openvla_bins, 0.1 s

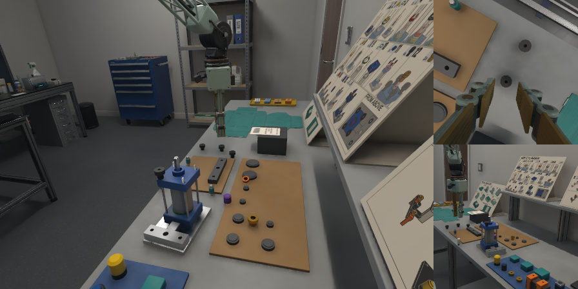R 15 -63 972, 6 91 41, -9 -41 91, 39. Camera 1248, -5 -91 -42

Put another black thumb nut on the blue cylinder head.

128 128 129 128 128 128 57
